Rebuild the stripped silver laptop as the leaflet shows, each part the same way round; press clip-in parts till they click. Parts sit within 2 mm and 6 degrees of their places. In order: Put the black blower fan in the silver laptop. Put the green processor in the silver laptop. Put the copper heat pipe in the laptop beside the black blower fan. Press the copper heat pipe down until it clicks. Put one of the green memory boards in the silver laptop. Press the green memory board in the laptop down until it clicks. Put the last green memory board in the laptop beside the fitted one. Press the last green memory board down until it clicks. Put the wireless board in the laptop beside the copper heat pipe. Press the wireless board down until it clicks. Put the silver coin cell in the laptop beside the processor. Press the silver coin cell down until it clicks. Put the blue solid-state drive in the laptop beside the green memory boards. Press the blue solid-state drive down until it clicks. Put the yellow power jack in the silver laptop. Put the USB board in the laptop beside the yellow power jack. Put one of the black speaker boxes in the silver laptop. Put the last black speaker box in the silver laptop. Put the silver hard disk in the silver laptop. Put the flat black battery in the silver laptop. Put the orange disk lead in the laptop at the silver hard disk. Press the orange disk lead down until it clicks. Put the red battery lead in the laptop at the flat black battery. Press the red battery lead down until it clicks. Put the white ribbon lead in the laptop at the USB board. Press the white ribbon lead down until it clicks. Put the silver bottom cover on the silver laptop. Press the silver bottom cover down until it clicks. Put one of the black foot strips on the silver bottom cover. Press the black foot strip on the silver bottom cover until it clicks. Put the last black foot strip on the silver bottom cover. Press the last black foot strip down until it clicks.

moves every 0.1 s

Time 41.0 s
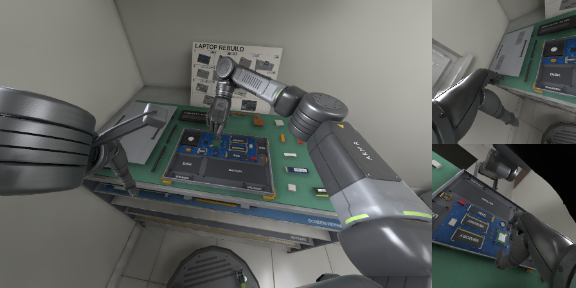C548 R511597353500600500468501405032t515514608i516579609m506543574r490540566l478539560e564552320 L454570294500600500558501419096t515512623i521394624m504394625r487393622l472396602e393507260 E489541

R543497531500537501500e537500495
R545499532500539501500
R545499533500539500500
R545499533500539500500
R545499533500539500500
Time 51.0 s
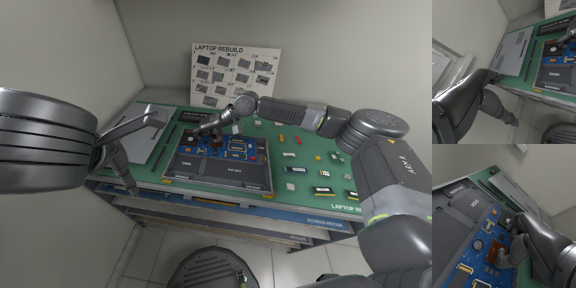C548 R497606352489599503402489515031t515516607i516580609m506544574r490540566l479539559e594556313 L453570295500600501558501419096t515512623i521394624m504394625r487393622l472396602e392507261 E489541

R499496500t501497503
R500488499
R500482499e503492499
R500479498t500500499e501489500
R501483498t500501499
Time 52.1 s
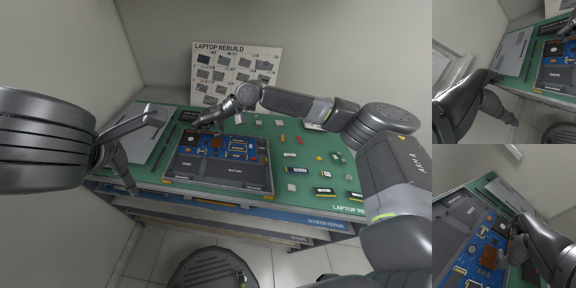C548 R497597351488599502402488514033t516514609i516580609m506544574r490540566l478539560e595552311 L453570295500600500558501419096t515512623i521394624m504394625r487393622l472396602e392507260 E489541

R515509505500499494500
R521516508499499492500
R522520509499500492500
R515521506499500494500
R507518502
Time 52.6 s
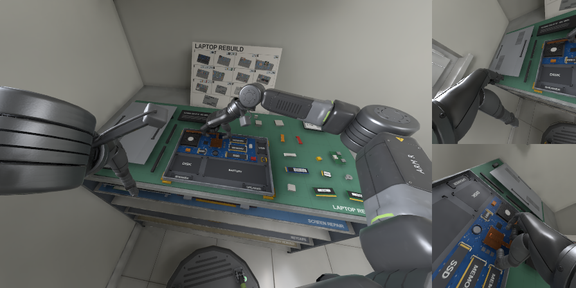C548 R506605354499600500401499513033t516514609i516580609m506544574r490540566l478539560e595554311 L453570295500600500558501419096t515512623i521394624m504394625r487393622l472396602e392507260 E489541

R501511500
R500504499
hold
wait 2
Rt500503498i500497498
Rt501505498i501495498
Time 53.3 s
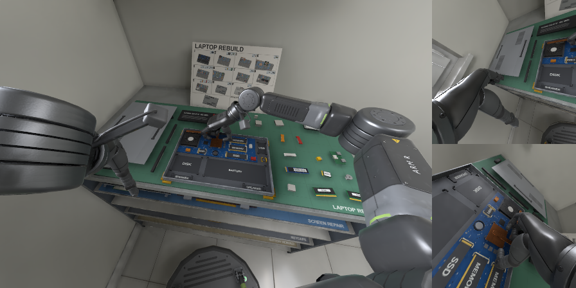C548 R506608354499600500401499513030t516516608i516578608m506544574r490540566l478539560e595555311 L453570295500600500558501419096t515512623i521394624m504394625r487393622l472396602e392507260 E489541

hold
Rt501504499i500501500
Rt500502499i500498499
Rt500504499i500496499m500500498r500500498l501501498
Rm500500497r500500497
Rt500504499i501494499m500500497l501500497
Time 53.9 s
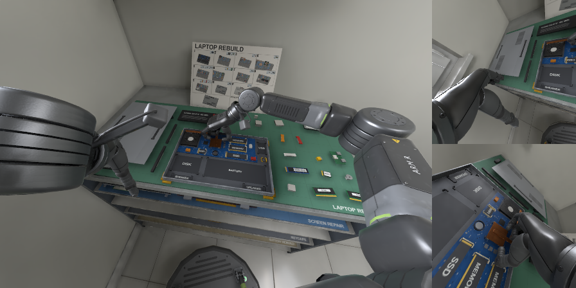C548 R506608354499600500401499513028t516518607i516577607m506544572r491540564l479540558e595555311 L453570295500600500558501419096t515512623i521394624m504394625r487393622l472396602e392507260 E489541

Rt500505499m500500497r500500497l500500497
Rm500500497r500500497
Rm500500497l500500498
Rm500500497r499500497l501501498
R500498499
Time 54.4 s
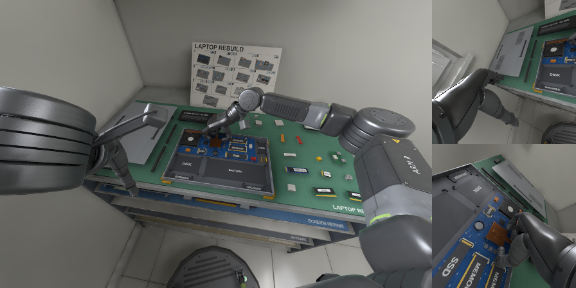C548 R506608354499600500401499513028t516518607i516577608m506544567r490540560l479540554e595555311 L453570295500600500558501419096t515512623i521394624m504394625r487393622l472396602e392507260 E489541

R500496499m500500497r500501497l500501498
R500493499
R500489499m500500497r500501498l500500498
R500488499500501500500
Rt500503499i500497499m500501498r499501499l500501499e499493501
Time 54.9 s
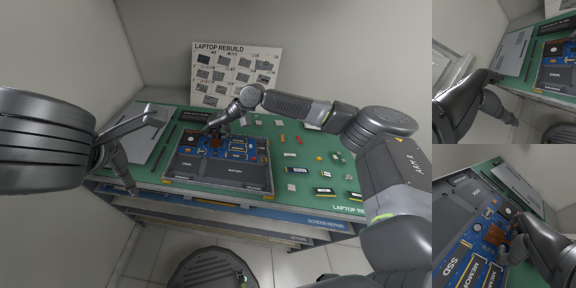C548 R506605354499600500401499514020t516523606i517572606m506544563r490541557l479541552e595554311 L453570294500600501558501419096t515512623i521394624m504394625r487393622l472396602e392507260 E489541

Rt500498501i500499501m500500511r500499509l500499508
Rt500500501i500496502
Rt501503501
Ri501495500
Rt501504500i501494500
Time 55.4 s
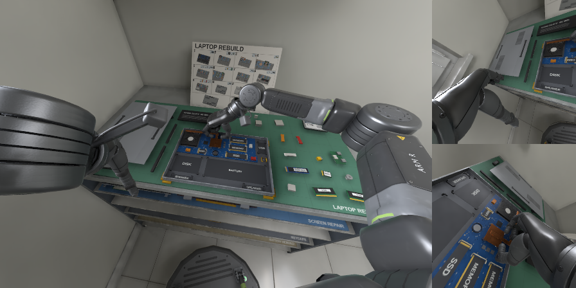C548 R506605354499600500401499514015t517526607i518567608m506544574r490540566l478539560e595552311 L453570294500600500558501419096t515512623i521394624m504394625r487393622l472396602e392507260 E489541

Rt500498500i500504500
Rt499491500i498511500
Rt498488502i498514501
hold
hold
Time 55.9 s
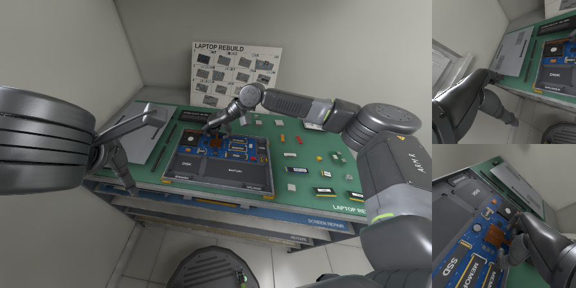C548 R506605354499600500401499514031t515515608i516579609m506544574r490540566l478539560e595552311 L453570294500600500558501419096t515512623i521394624m504394625r487393622l472396602e392507260 E489541

hold
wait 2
R500497499
R500491499
R500484499
R500481499
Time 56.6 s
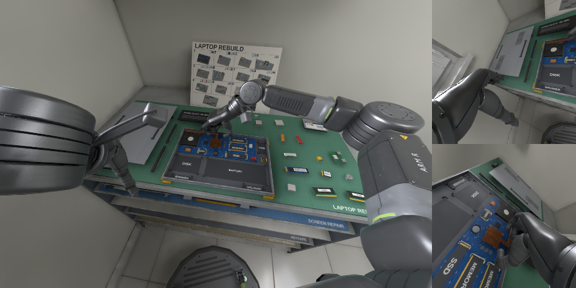C548 R506601354499600500401499514032t515514609i516579609m506544574r490540566l478539560e595551311 L453570294500600500558501419096t515512623i521394624m504394625r487393622l472396602e392507260 E489541

R500483499
R500489499
hold
hold
hold
R490503495501500504500
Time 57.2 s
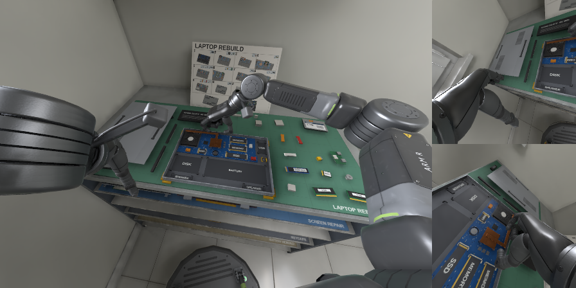C548 R506598354499600500401499514032t515514609i516579609m506544574r490540566l478539560e595550311 L453570294500600500558501419096t515512623i521394624m504394625r487393622l472396602e392507260 E489541

R481508490501500507500
R477514488501500509500
R480515490501500508500
R488513494e498507501
R495509497501500502500
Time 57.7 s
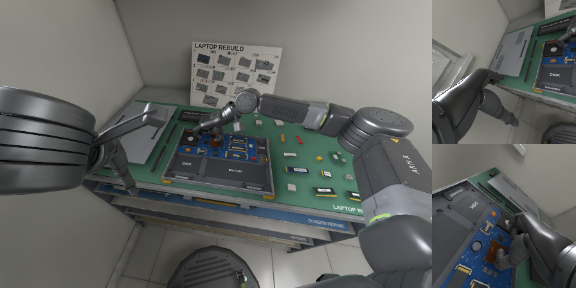C548 R497604350488599502402488514032t515514609i516579609m506544574r490540566l478539560e594555311 L454570294500600500558501419096t515512623i521394624m504394625r487393622l472396602e392507260 E489541

R499509499
R500514499
R501517499
R500521499
R500522500
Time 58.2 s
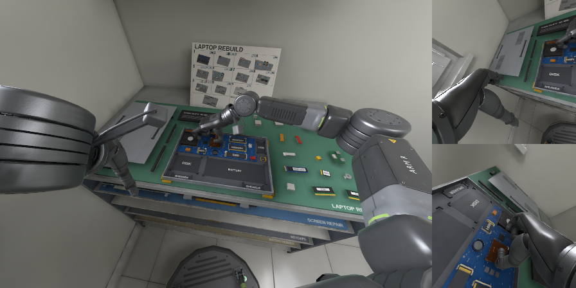C548 R496606352488599504402488514031t515516607i516579609m506544574r490540566l478539560e594556313 L453570295500600501558501419096t515512623i521394624m504394625r487393622l472396602e392507261 E489541

R500520500t501498502
R499513500
R499504500t501497503
R499495500t501497503
R500487499t501497503
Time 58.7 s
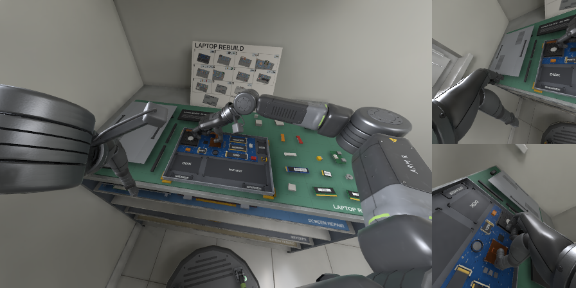C548 R497605350489599502402489514033t516514609i516579609m506544574r490540566l478539560e594555311 L454570294500600500558500419096t515512623i521394624m504394625r487393622l472396602e392507260 E489541

R501481498e502491499
R501478498t500500499
R500482498t500501498
R500488499
hold
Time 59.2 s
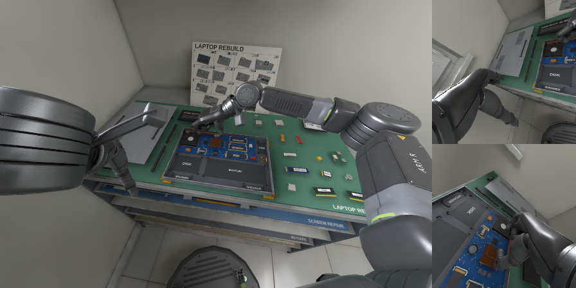C548 R497597350488599502402487514033t516514608i516579609m506544574r490540566l478539560e595552311 L453570294500600501558501419096t515512623i521394624m504394625r487393622l472396602e392507260 E489541

hold
Rt499501500
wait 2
B499502495
B497507482
B494514464
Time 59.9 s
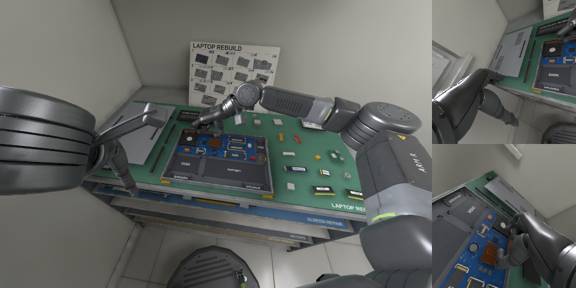C548 R497597350487599502402487514032t515515608i516579609m506544574r490540566l478539560e594552311 L453570294500600500558501419096t515512623i521394624m504394625r487393622l472396602e392507259 E489541

B491520449
B489524440
B489524441
B491521447
B493515461
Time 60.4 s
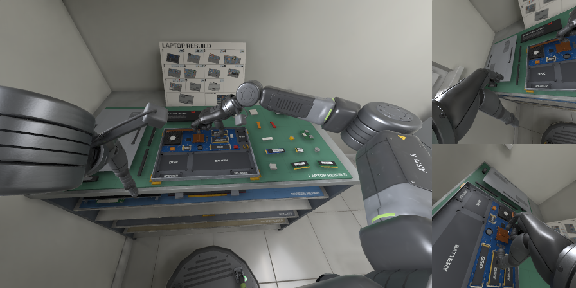C548 R497597351488599502402487514032t515515608i516579609m506544574r490540566l478539560e595552312 L454570295500600501558501419096t515512623i521394624m504394625r487393622l472396602e393507261 E489541

B496508478
B498504489
B495506481
B490512463
B485518447
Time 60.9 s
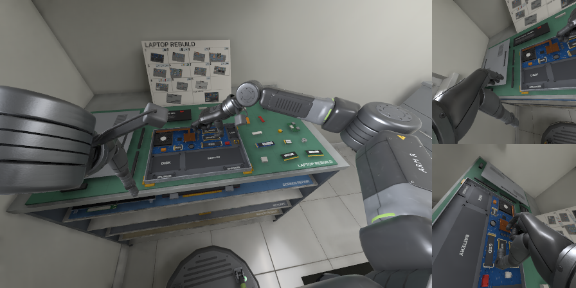C548 R497598350488599502402487514032t515515608i516579609m506544574r490540566l478539560e595552308 L453570294500600500558500419096t515512623i521394624m504394625r487393622l472396602e392507260 E489541

B483521440
B483521440
B486517449
B490512464
B496506482
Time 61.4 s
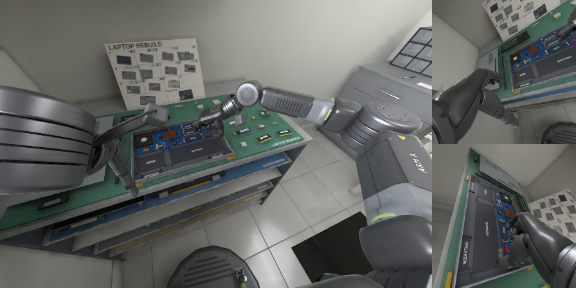C548 R497597351488599502402487514032t515515608i516579609m506544574r490540566l478539560e595552312 L454570295500600501558501419096t515512623i521394624m504394625r487393622l472396602e393507261 E489541

hold
hold
hold
hold
hold
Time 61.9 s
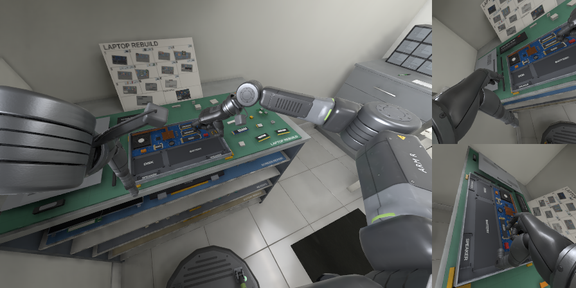C548 R497597350488599502402487514032t515515608i516579609m506544574r490540566l478539560e595552311 L453570294500600500558501419096t515512623i521394624m504394625r487393622l472396602e392507260 E489541

hold
hold
hold
R507497500500503500500t501504498i501496498
R516495502500507499500t501505498i501495498
